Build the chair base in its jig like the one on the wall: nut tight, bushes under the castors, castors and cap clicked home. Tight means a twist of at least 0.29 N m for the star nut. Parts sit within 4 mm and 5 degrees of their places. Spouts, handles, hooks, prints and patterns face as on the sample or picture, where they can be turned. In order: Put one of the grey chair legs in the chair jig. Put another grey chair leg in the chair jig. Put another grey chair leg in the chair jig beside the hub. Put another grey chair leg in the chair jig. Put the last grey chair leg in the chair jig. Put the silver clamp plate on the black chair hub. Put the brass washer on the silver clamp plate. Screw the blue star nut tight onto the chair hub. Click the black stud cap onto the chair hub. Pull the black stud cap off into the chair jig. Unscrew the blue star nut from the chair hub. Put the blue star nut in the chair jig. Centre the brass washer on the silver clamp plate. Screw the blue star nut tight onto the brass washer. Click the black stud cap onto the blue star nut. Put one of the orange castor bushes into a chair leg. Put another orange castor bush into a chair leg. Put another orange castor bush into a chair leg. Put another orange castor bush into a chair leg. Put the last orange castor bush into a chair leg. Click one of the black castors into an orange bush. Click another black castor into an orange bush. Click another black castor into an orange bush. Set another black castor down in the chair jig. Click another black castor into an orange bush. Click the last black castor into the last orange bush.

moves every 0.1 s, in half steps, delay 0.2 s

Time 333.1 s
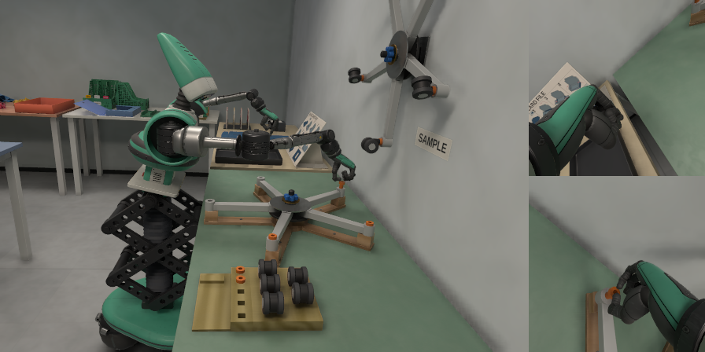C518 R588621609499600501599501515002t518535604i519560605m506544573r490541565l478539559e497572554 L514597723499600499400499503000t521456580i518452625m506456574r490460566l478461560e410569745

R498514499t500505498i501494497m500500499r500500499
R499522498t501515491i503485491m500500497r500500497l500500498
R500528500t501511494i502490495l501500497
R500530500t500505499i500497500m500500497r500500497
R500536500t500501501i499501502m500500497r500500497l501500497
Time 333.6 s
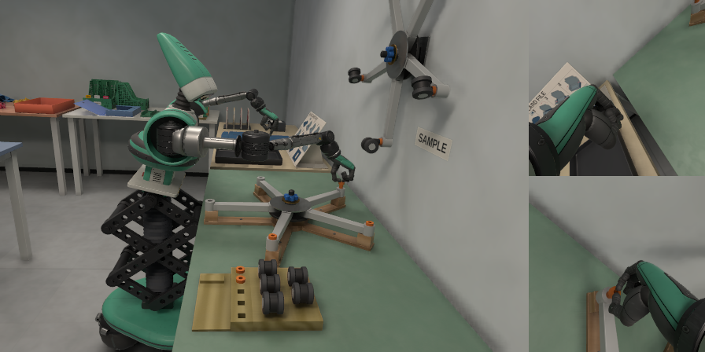C518 R588622609500600501599500515000t518538603i520553604m507544573r490541565l479539559e497573553 L514597723499600499400499503000t521456580i518452625m506456574r490460566l478461560e410569745

R499540498t500499502i499502503m500500497
R501540498t500498502i499503503m500500497r500500497l500500497
R501532498t500497503i499504504m500500497
Rt500497503i499505504m500500497r499501498l500501499
Rm500500499
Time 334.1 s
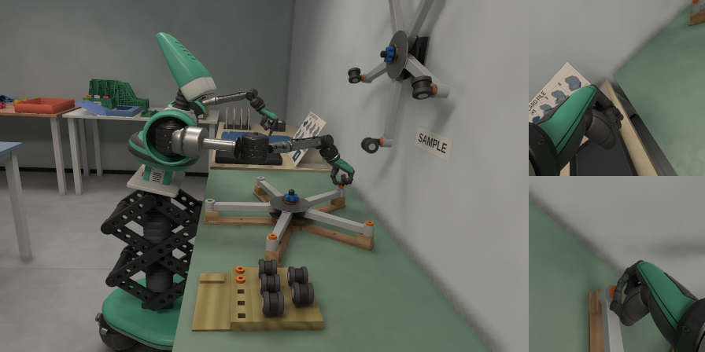C518 R588626609500600501599499515000t518540602i520552603m507544568r491540561l480539555e497575553 L513597723499600499400500503000t521456580i518452625m506456574r490460566l478461560e410569745

Rt500496503i499505504m500500501r499501501l500501501
R499516498i499505504m500500502
R499502498t499493504i498509505m500500502r500500502l500500501
R495486491501502502500t499489503i497514505m500499504r500500503l500500503
R482468466500506500500t499487501i497517503m500498504r500501504l500500503e495476454
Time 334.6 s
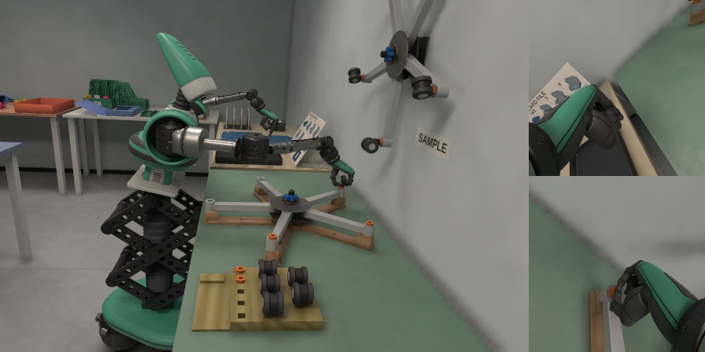C518 R588627609500600501599500515000t518539603i520554604m507544568r490541560l479540554e497576553 L513597723499600499400500503000t521456580i518452625m506456574r490460566l478461560e410569745

R463452438500512500500t499488502i498512500m500499504r500501503l500500503
R448458415500518500500t499493501i499506500m499501504r500500502
R439476405501520502500l500500501
R440492401501520502500m500501501r500499501
R440498401499520502500l501500501e452492406
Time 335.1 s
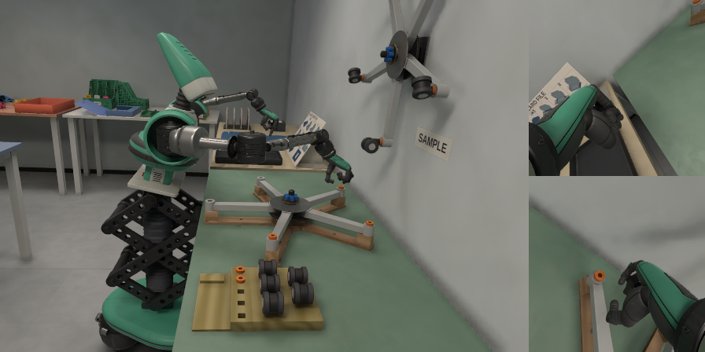C518 R580619596501600501600499506020t516522607i517572608m506543574r490542565l478540558e494571539 L514597723499600499400499503000t521456580i518452625m506456574r490460566l478461560e410569745

R437502400499520502500r500499501e447492413
R437502400498522501500l501499501e440496416
R437502400500522500500e438500424
R439502399501522502500
R439500399501520502500
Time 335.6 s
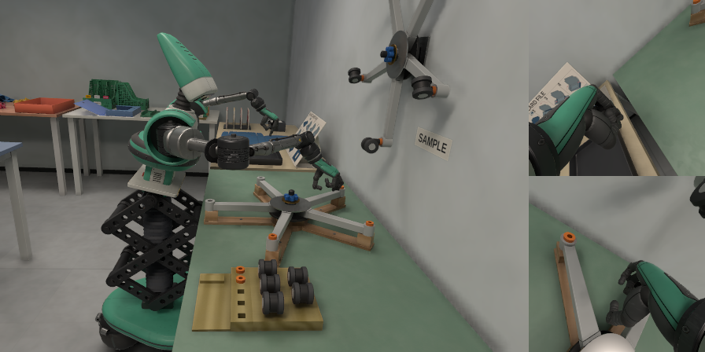C518 R564618571501600501599499487021t516522607i517572608m506544574r490540566l479539560e481570515 L514597723499600499400499503000t521456580i518452625m506456574r490460566l478461560e410569745

R437502400499520502500
R437502400499522502500
R439502399499522502500
R440502401501522502500
R440502401500522500500
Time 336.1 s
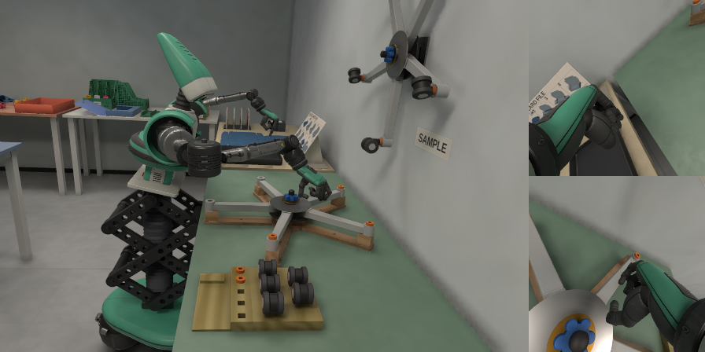C518 R548619546501600501595499469021t516522607i517572608m506544574r490540566l479539560e462571499 L514597723499600499400499503000t521456580i518452625m506456574r490460566l478461560e410569745

R438502402498522501500
R438502402498522501500
R440502401499520502500
R440502401501520502500
R440502401501522502500e414508492
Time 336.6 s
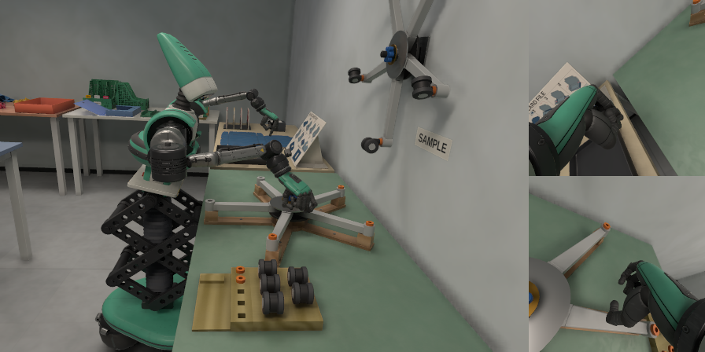C518 R532619521501600500587499451021t516522607i517572608m506544574r490540566l479539560e439573490 L514597723499600499400499503000t521456580i518452625m506456574r490460566l478461560e410569745

R438500402500522500500e418512499
R440502403500522500500
R440500403498520501500
R438504402499520502500
R440502401500520500500
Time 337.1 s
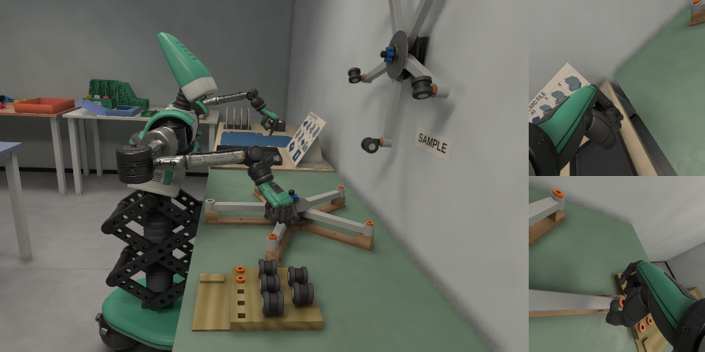C518 R517620496501600500577499436021t516522607i517572608m506544574r490540566l479539560e417575489 L514597723499600499400499503000t521456580i518452625m506456574r490460566l478461560e410569745

R440502401500522500500e442508515
R440504401498522501500e448510515
R440510403498520501500e455508515
R441520407500518500500e463502515
R451534425500516500500e474504512
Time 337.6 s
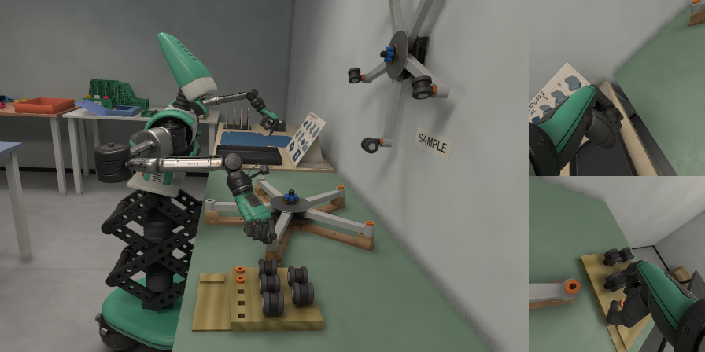C518 R501621471501600499564499423021t516522607i517572608m506544574r490540566l479539560e400576492 L514597723499600499400499503000t521456580i518452625m506456574r490460566l478461560e410569745

R465544444500512500500
R483540470498506501500
R492532488
R500516500
hold
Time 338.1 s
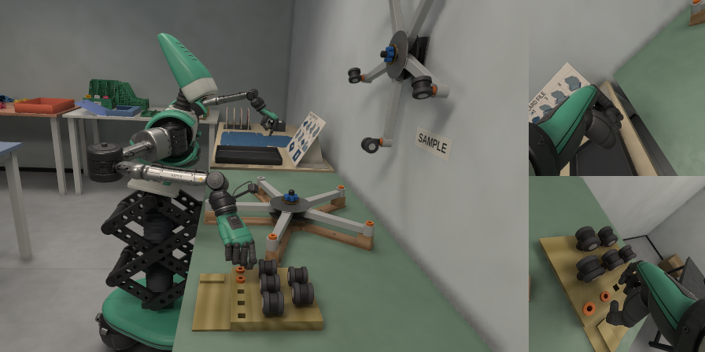C518 R491629456500600500556500417021t516522607i517572608m506544574r490540566l479539560e394577495 L514597723499600499400499503000t521456580i518452625m506456574r490460566l478461560e410569745

hold
hold
hold
R500512500
R500526500
R500542500502500499500
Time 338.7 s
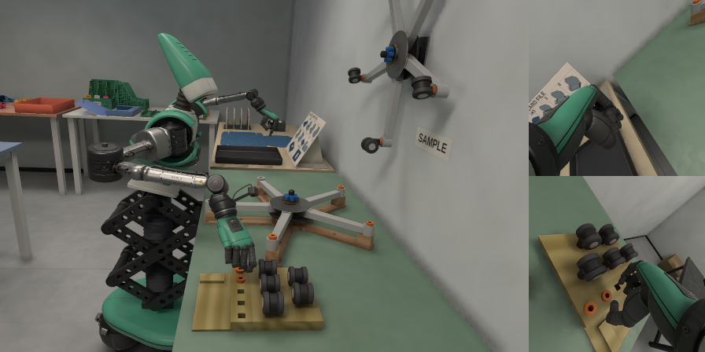C518 R491631456500600499556499417021t516522607i517572608m506544574r490540566l479539560e394576495 L514597723499600499400499503000t521456580i518452625m506456574r490460566l478461560e410569745

R501548502
R500542500
R500528500
R500514500
Re498508501
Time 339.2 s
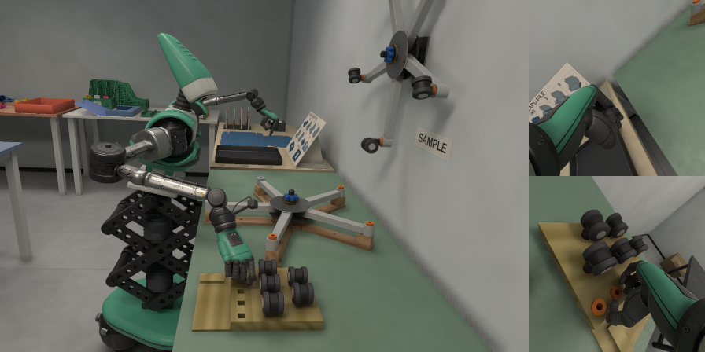C518 R491641456500600500556500417021t516522607i517572608m506544574r490540566l479539560e395576494 L514597723499600499400499503000t521456580i518452625m506456574r490460566l478461560e410569745

hold
hold
Rt501503500i500497500
Rt501505500i500495501
hold
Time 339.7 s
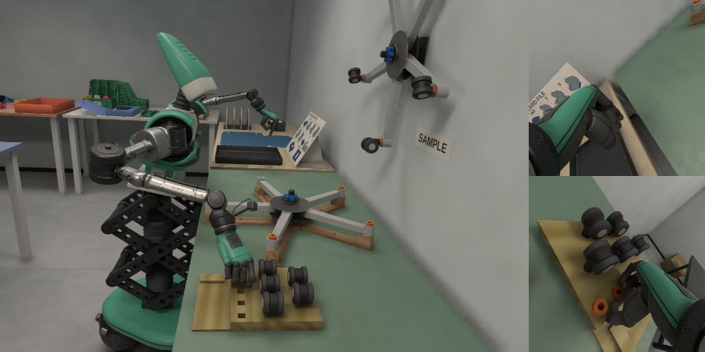C518 R491642456501600500556499417021t516522607i517572607m506544574r490540566l479539560e395577494 L514597723499600499400499503000t521456580i518452625m506456574r490460566l478461560e410569745

Ri501495501
Ri500495500
Rt500501500i500495500
Rt500502499i500498500
Rt500501499i500498499l500500499
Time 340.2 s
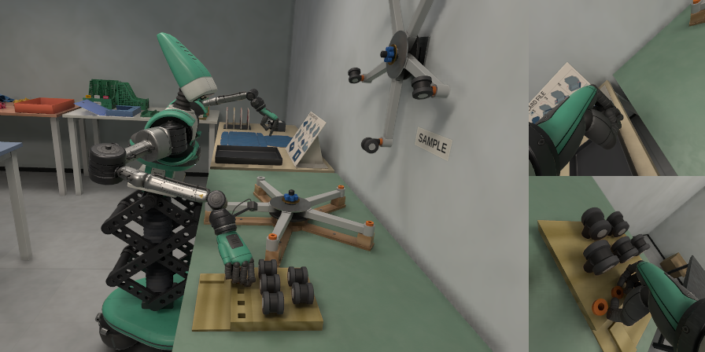C518 R491642456501600500556499417013t517527607i517565608m506544574r490540566l479539560e395577494 L514597723499600499400499503000t521456580i518452625m506456574r490460566l478461560e410569745

Rt500505498i501494498m500500497r500500497l500500498
Rt501508497i502491496l501500497
Rm500500497r500500497
Rt501509497i502490496m500500497r500500497l501501497
Rm500500497r500500497
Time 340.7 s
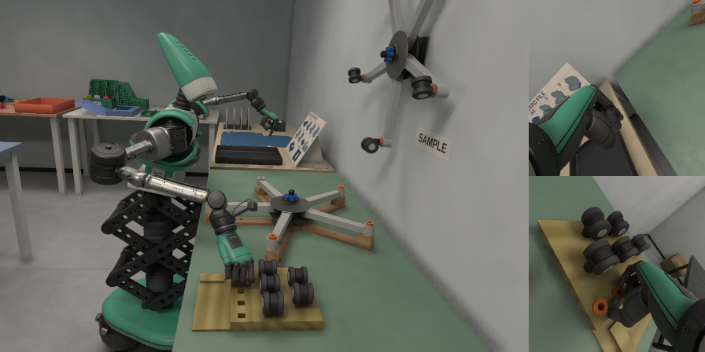C518 R491642456501600500556500417010t517528606i518564607m506544571r490540563l479539557e395577494 L514597723499600499400499503000t521456580i518452625m506456574r490460566l478461560e410569745

Rm500500497r500500497l500500498
R500498500i501490496m500500497r500500497l500500498
R500486500
R500468500m500500497r500501498l500501498
R500440500
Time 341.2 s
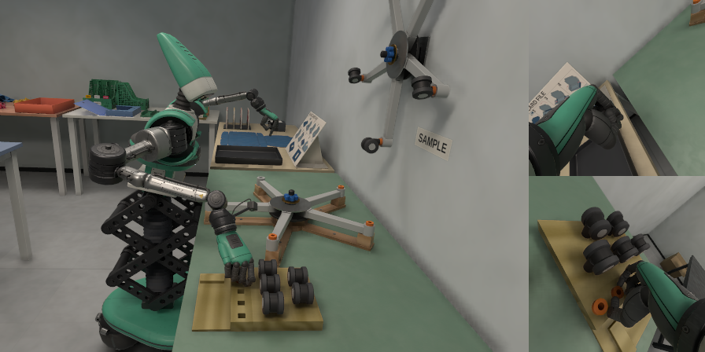C518 R491642456500600500556500417010t517529607i518564608m506544567r490540559l479540554e395577494 L514597723499600499400499503000t521456580i518452625m506456574r490460566l478461560e410569745

R500418500
R502400506500498500500m500501498r500501498l500501499e492496502
R507396517500494500500
R519410544500484500500
R532434572500474500500r499502499l500501499e515502495
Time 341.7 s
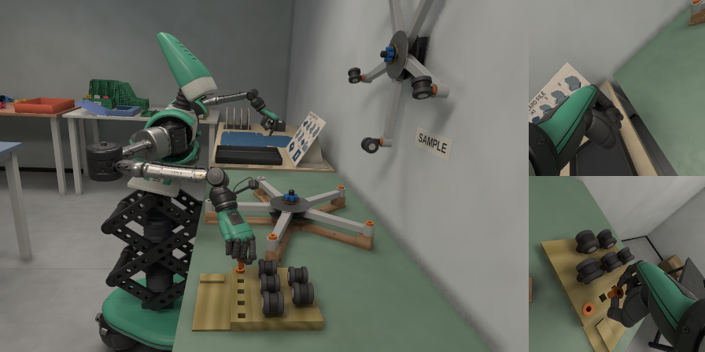C518 R492623457501600500556499417010t517529607i518564608m506544563r490541557l478541552e394576495 L514597723499600499400499503000t521456580i518452625m506456574r490460566l478461560e410569745

R542460594500466500500e517504493
R544480602500462500500e521504492
R545488604500460500500e526496490
R542500602502460501500e530498489
R546500601502460499500e538498489
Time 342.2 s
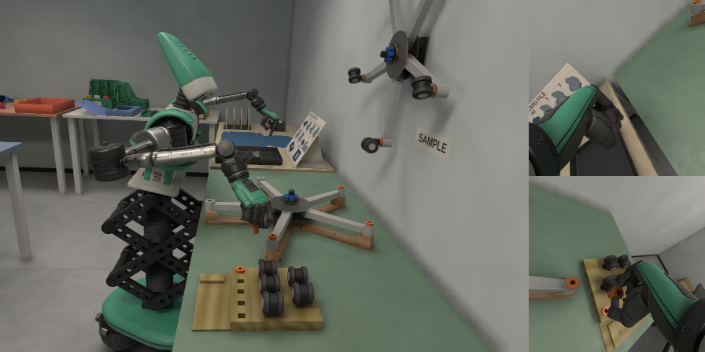C518 R501611477501600499576499435010t517529607i518564608m506545563r490543556l478542551e397576493 L514597723499600499400499503000t521456580i518452625m506456574r490460566l478461560e410569745

R547498603502460499500e538498487
R541500605500460500500e549498488
R537498604500460500500
R533500605502460499500
R529500606502460499500
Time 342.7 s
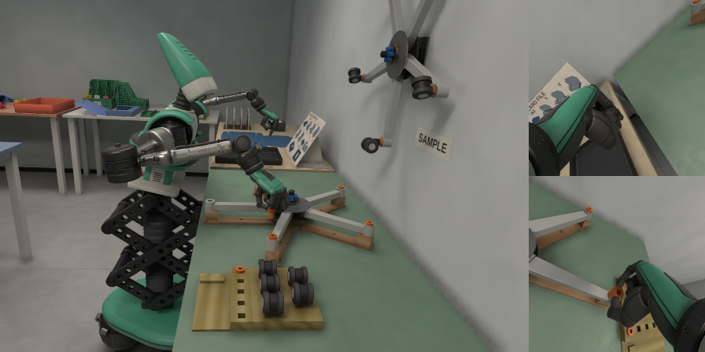C518 R512611504500600500594500465010t517529607i518564608m506545563r490543556l478542551e407575490 L514597723499600499400499503000t521456580i518452625m506456574r490460566l478461560e410569745

R526500609502460499500
R520498611500460500500
R512500613500460500500
R508500614502460499500
R505498615502460499500
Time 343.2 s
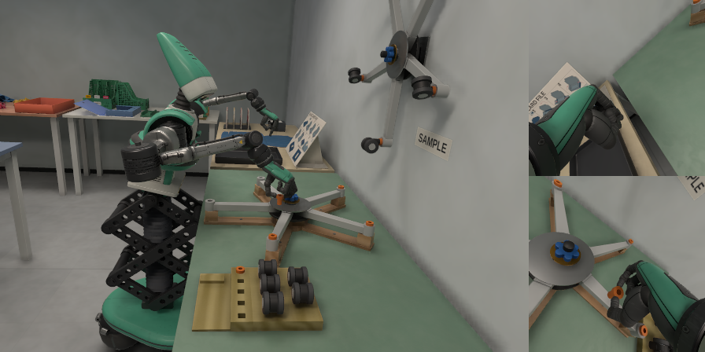C518 R519611532500600500600500500010t517529607i518564608m506545563r490543556l478542551e421573488 L514597723499600499400499503000t521456580i518452625m506456574r490460566l478461560e410569745

R500498615502462499500
R494498614502462499500
R490500614502462499500
R483498613500462500500
R481500612500462500500e576490526
